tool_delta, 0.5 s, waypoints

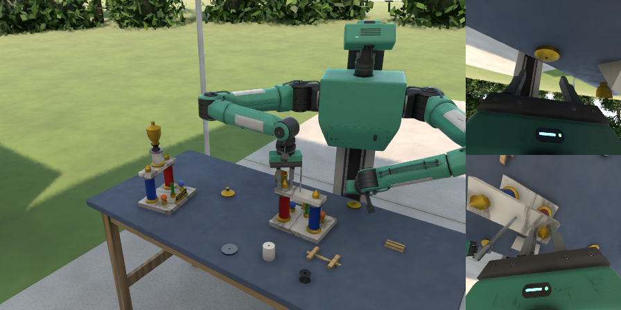R 168 695 1268, 0 100 0, -100 0 -2, 32. L 464 808 1375, 5 67 74, -100 0 7, 72. Base. Camera 869, -1 42 91, 100 3 0

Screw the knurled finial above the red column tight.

R501500500500499387498 L500500500 B500500500
